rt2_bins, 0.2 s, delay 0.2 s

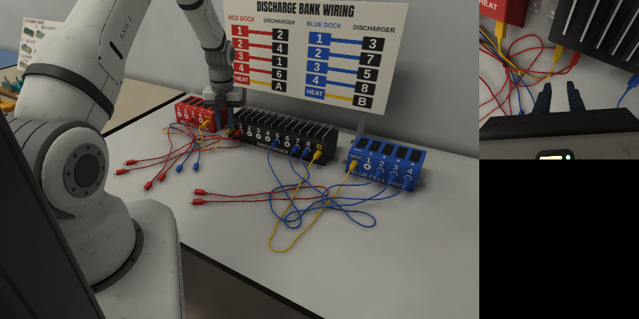R 575 -294 849, 0 0 -100, -34 -94 0, 26. Base. Camera -309 -173 1316, 82 -15 -56, -21 -98 -4

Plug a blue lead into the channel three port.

0 121 143 126 127 128 210 195 128 128 128
